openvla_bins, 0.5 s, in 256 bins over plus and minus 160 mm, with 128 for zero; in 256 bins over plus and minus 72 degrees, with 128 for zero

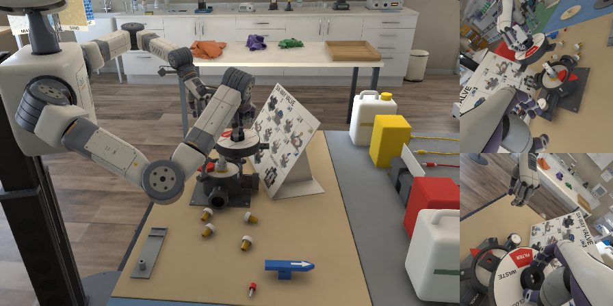R 22 -59 1159, 2 88 47, 11 -47 88, 36, tips 16 20 124, 24 71 125, 5 71 125, -10 43 56, -22 41 51. L -111 -135 1379, 2 88 47, -72 -32 62, 35, tips 15 -22 124, 23 -71 125, 7 -72 125, -10 -40 66, -21 -40 59. Base. Camera 1552, -2 -88 -47

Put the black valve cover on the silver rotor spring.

94 117 155 127 76 99 56 128 128 128 128 128 128 128 128 128 128 128 128 128 128 128 128 128 128 128 128 128 92 128 128 128 128 128 128 128 128 128 128 128 128 128 128 128 128 128 128
